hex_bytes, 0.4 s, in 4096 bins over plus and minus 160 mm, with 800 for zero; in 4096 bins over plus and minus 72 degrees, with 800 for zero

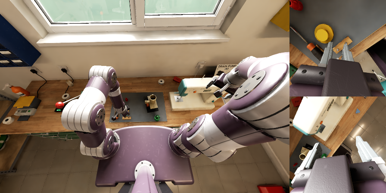R 402 442 302, 21 95 24, 75 1 -66, 94. L -160 788 309, 3 98 18, 60 13 -79, 27. Base. Camera 883, 0 86 52, 100 0 0

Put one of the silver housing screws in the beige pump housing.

8037FA80280080080000068D7F08EE75E75175FB54800800800
